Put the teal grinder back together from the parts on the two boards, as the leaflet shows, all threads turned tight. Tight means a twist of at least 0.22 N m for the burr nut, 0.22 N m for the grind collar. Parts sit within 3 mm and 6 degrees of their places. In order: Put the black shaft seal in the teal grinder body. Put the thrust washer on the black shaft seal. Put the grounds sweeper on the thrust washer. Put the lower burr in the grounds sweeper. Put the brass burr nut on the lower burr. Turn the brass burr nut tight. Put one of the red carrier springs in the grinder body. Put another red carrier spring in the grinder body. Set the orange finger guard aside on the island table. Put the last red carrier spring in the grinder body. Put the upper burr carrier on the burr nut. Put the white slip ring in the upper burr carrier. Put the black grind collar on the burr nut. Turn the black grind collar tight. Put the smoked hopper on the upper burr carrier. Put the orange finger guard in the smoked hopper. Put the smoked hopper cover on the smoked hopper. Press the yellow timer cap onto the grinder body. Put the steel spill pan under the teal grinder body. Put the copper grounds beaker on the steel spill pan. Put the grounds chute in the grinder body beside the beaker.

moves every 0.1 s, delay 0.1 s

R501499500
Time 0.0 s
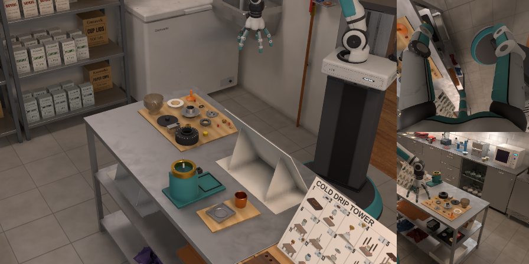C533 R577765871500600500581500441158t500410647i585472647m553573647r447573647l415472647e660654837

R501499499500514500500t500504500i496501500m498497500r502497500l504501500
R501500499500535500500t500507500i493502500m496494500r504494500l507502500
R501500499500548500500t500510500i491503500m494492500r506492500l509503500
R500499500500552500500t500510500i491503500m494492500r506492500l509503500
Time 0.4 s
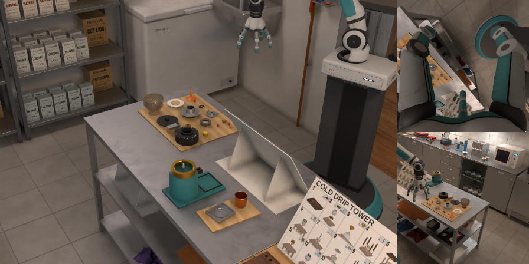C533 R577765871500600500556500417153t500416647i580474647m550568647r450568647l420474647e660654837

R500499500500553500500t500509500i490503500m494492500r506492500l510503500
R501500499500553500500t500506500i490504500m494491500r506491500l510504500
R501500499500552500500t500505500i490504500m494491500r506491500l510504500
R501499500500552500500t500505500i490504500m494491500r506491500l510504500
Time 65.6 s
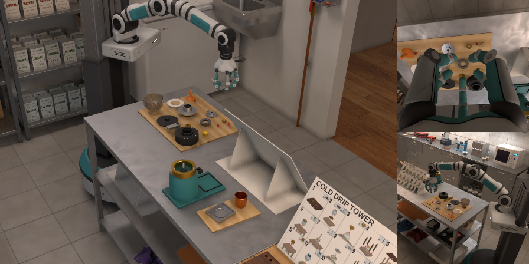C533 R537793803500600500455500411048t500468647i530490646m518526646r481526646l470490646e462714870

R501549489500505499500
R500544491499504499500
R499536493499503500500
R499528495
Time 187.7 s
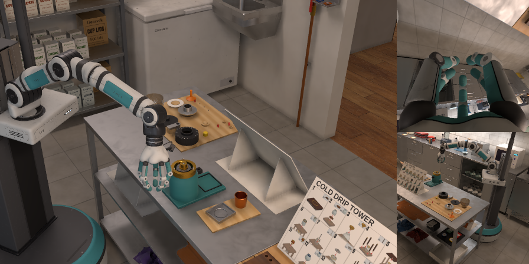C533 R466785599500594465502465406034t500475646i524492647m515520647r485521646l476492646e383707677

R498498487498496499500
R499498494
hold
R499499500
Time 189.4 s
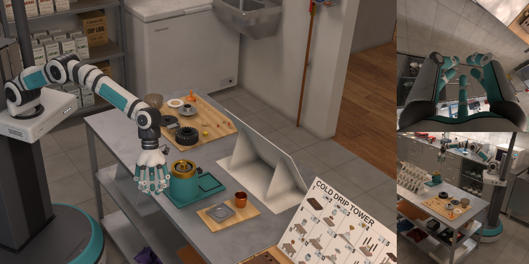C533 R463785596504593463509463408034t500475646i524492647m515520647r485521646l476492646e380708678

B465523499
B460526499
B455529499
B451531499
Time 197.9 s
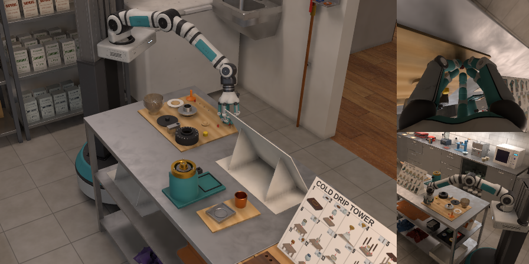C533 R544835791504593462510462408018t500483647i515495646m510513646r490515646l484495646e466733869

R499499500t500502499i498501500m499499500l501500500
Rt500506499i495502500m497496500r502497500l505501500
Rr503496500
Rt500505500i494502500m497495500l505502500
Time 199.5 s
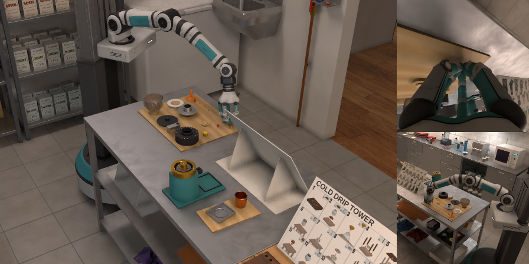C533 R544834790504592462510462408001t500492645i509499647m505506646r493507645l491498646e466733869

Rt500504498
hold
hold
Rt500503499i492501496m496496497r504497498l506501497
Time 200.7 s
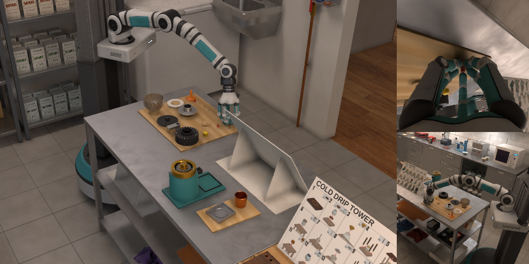C533 R544835790504592462510462408019t500484647i516495646m510514647r489516647l483495646e466734869

R499489500r501498500l500500501
R499482501
R499476501
R499475501
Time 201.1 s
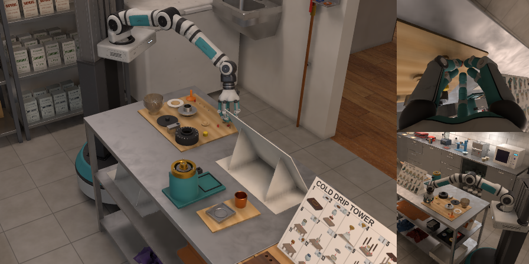C533 R544830790504592462510462408019t500483647i517495646m510514647r490515647l483495647e466731869

R499481500
R499489500
R499495500
hold
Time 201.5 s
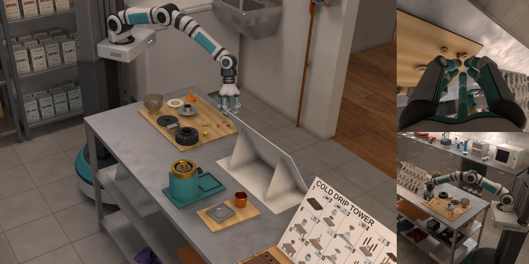C533 R544823790504592462510462408019t500483647i517495646m510514647r490514647l483495647e465726870

hold
R496498503501493500500t500497500i503499500m502503500r498503500l497499500
R492497506502485501500t500493500i507498500m504505500r496505500l494498500
R489496508503476501500t500490500i509497500m506508500r494508500l491497500
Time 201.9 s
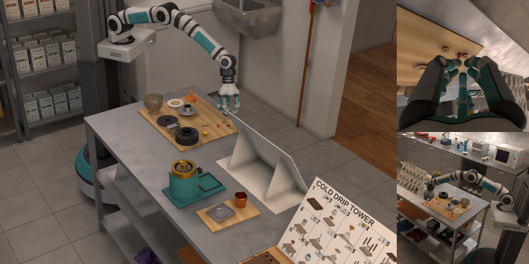C533 R543823791507593464517463409022t500481647i518494646m511515646r489515647l482495647e464725870

R489496509504469501500t500489500i511496500m507509500r493509500l489496500
R490496507504467501500t500489500i511496500m507510500r493510500l488496500
R491497506503467502500t500489500i511496500m507509500r493510500l489496500
R492497506503466503500r495507500l492497500
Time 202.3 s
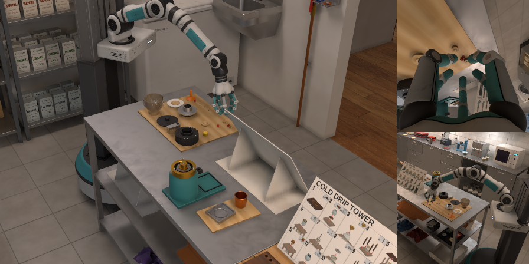C533 R539822795519595474556468424048t500468647i530490646m519526646r482525646l470490647e458715869

R493497506503465503500m503504500
R493496505503465503500
R493497505502465503500
R494497506502465504500
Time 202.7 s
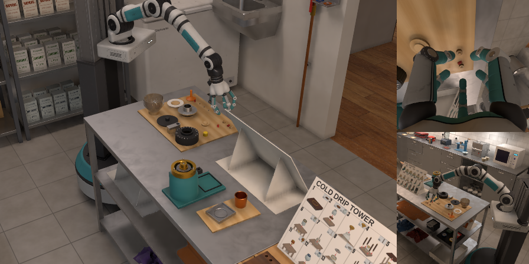C533 R536821798524596489588474462060t500462647i536488646m522531646r478531646l464488647e455714867

R494497505501465504500
R494498505500465504500
R494498505500465504500
R494497505500465504500
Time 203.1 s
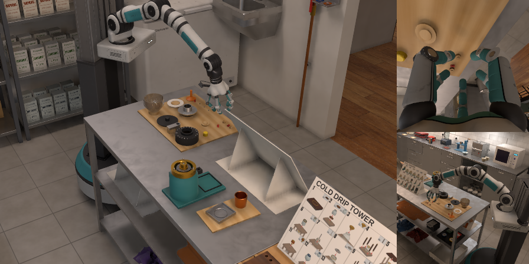C533 R534820800520598502597480512060t500462647i536488646m523531646r478531646l464488647e454716864

R494497506499465504500
R494497506498465503500
R494497506498465503500
R494498506497465503500
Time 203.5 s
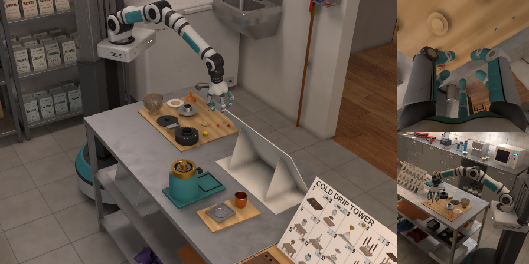C533 R531819803512599509578485560060t500462647i536488646m523531646r478531646l464488647e455720863

R494498507497466503500
R493497507497466502500
R493497507497465502500
R493497508496465501500
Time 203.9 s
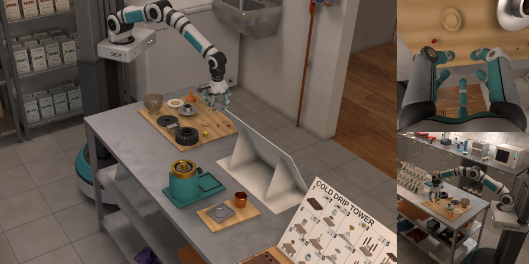C533 R528819805503600508538491592060t500462647i536488646m523531646r478531646l464488647e456719864

R493496508496466500500
R491495509496466500500
R490496510496467500500
R491497509497474500500
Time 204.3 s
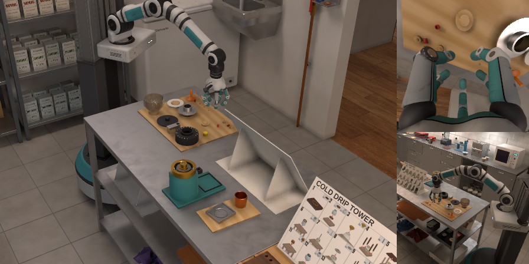C533 R525818809500600503486497599060t500462647i536488646m523531646r478531646l464488647e456714868

R492497507498483500500
R495498504499492500500
hold
hold
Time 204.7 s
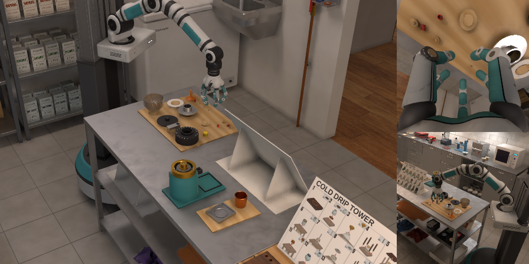C533 R523817811499600500465500594060t500462647i536488646m523531646r478531646l464488647e454708870

Rt500498501i503499501m501502501r499501501l497499501
Rt500487504i515495503m508511504r492511504l481494504
Rt500471504i549484500m517523504r483523504l453485500
Rt500457500i560481491m525534500r474535500l441481491
Rt500463496i553483484m523532496r479529497l449484484
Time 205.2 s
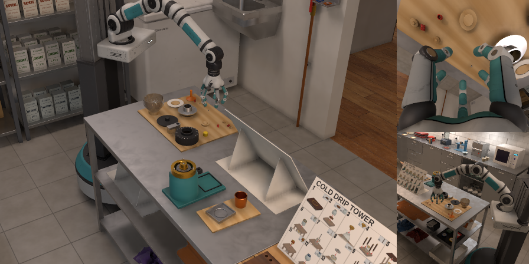C533 R523817811499600500465500594086t500448651i553482650m530541650r470541650l445482651e454708870

Rt500477496i530491485r485521496
Rt500490497i515495490m507510497r493510497l487496492
Ri508497494l489496491
hold
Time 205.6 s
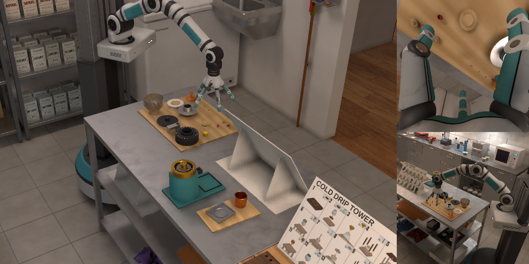C533 R523817811499600500465500594158t500411647i605466635m552572647r448571647l395466636e454708870

Rt500508500i506498496m498497500r501498500
R499498500t500512500m495494500r504495500
Rt500512500m494492500r505493500
Rt500509500m494492500r506492500
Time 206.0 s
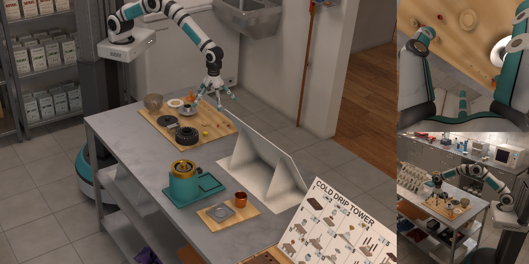C533 R523817811499600500465500594154t500417647i612463630m551569647r449570647l390464632e454708870

Rt500506500m494491500r506492499
Rt500504500m494491500r506492499
Rt500504500m493491500r506492500
Rt500505500m493491500r506492500
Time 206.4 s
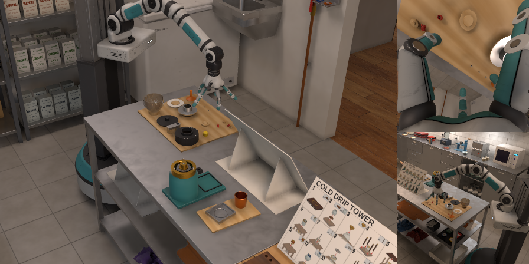C533 R523817811499600500465500594130t500427647i613463629m543559647r457559647l390464632e454708870

Rt500506500m493491500r506491500
Rt500507500m493491500r507491500
Rt500508500m493490500r507491500
Rt500508500m493490500r507491500
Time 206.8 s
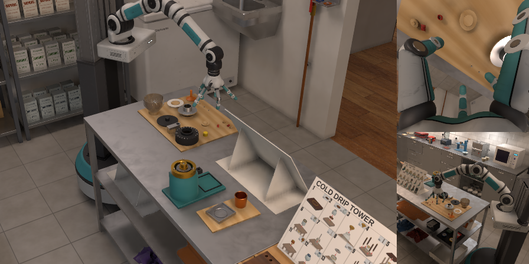C533 R523817811499600500465500594108t500434647i613463629m535548647r464549647l390464632e454708870

Rt500508500m493490500r507490500 B500501500
Rt500508500m493490500r507490500 B503505500
R500498501t500508500m493490500r507490500 B508513500
Rt500509500m493490500r507490500 B514522500
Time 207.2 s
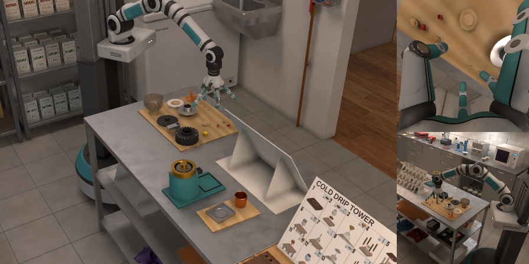C533 R523817811499600500465500594083t500444647i613463629m526537647r472538647l390464632e455708871

Rt500510500m493491500r507490500 B519531499
Rt500511500m497495500r507490500 B524538499
Rt500511500m497495500r503495500 B528544500
R499499501t500511500m497496500r503496500 B531549500
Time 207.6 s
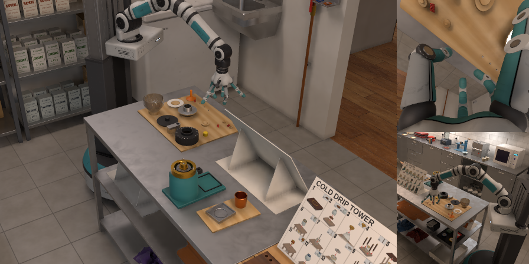C533 R536817819499600500465499594057t500456647i613463629m519526647r480527647l390464631e467709879

Rt500511500 B533553499
Rt500502499m498498499r502497499 B534556499
Rt500505498i498501502m497496498r504495498l500500499 B535557499
Rt500503500i500501500m500500499r500499500l498499498 B535557500
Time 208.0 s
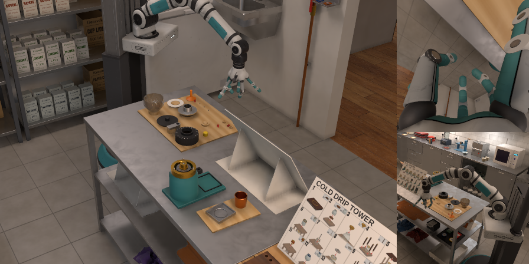C533 R558817834499600500465500594043t500468647i613463629m516523647r483523647l390464631e489708894

Rt500502500m499499500r501499500 B534555500
Rt500504499i498501502m498498499r502498499l498499498 B531551499
Rt500501500i501499499m501501501r499502500l497499497 B529546499
Rt500501501 B525541500
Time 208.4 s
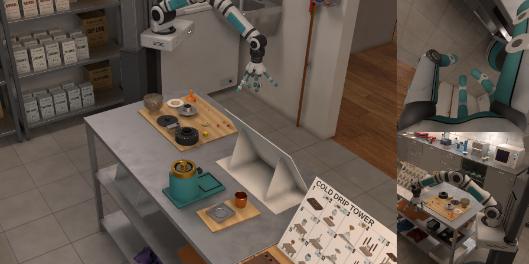C533 R581817850499600500466500594038t500471646i612464630m515521646r485521646l389464631e512708910

Rt500500501 B521534500
Rl497499497 B516527499
B511518500
B506509500
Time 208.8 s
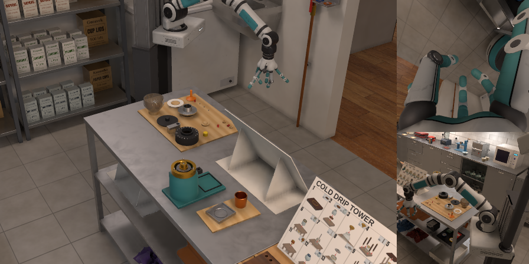C533 R596817860499600500466500594040t500472647i613463629m516522647r484523646l389464631e527708920

B503503497
B505504490
B510509481
B516515471
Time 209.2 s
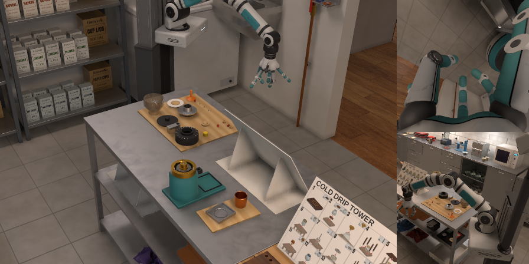C533 R597816860499600500467500594040t500472647i613463629m516522647r484523646l389464631e530708921

B521519462
B526522453
B530525445
B534529438
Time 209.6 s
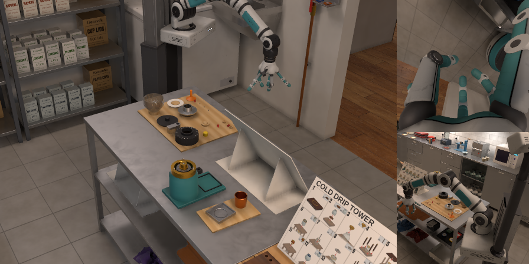C533 R595817849499600500478500597040t500472647i613463629m516522647r483523646l389464631e535709916

B537531433
B540533428
B543534424
B544536421
